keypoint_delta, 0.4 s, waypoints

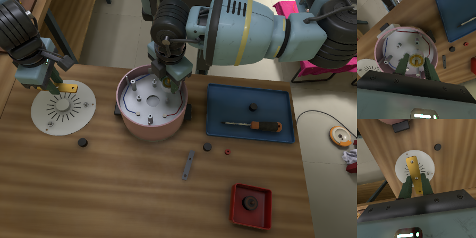R -290 553 327, 0 100 0, -5 0 -100, 23. L 11 549 347, 0 100 0, 67 0 -74, 39. Base. Camera 730, 6 92 40, 100 -7 0

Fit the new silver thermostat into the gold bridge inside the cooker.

R500500501500499494500499504 L456526491495500505502500495 B500500500
